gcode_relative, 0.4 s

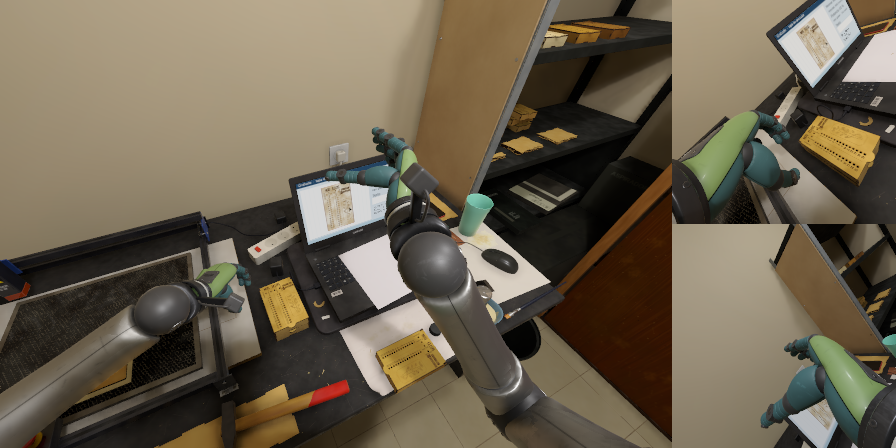R 529 -106 469, 79 60 -9, 61 -76 24, 96, tips 15 -12 123, 21 106 124, 4 106 125, -13 107 122, -28 104 102. L 522 153 136, 15 -17 -97, -97 18 -18, 48, tips 15 -15 125, 23 -77 125, 7 -78 125, -10 -40 66, -22 -39 59. Camera 132 -12 697, 72 -11 -68, -15 -99 0

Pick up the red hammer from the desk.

T2 G91 G1 X-75.1 Y11.1 Z3.9 A3.6 B-2.2 C-14.1 S32.9
T2 M100 (thumb) -0.1 -7.4 -0.9
T2 M100 (index) 0.0 3.8 -0.4
T2 M100 (middle) 0.0 4.0 -1.0
